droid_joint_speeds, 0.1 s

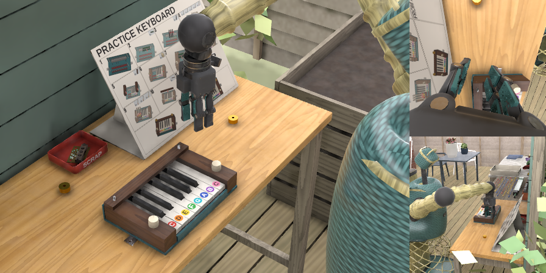R joints 124 32 70 116 -64 -78 4, 601 -20 111, 1 0 -100, -95 31 -1, 42. Torso joints 430. Camera -189 1018 1049, 47 -64 -61, -80 -60 0

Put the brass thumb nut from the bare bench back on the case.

[-0.20, 0.29, 0.16, 0.11, -0.17, -0.24, -1.87, 0.62, 0.024]
